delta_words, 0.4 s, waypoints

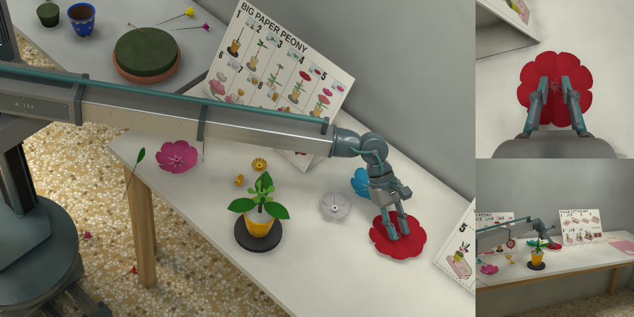R 454 1678 1099, 34 74 -58, -86 0 -51, 24. Base. Camera 1710, 2 79 62, 100 -3 0

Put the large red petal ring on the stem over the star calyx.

R down 7 near 1 tipaway 0 B500500500
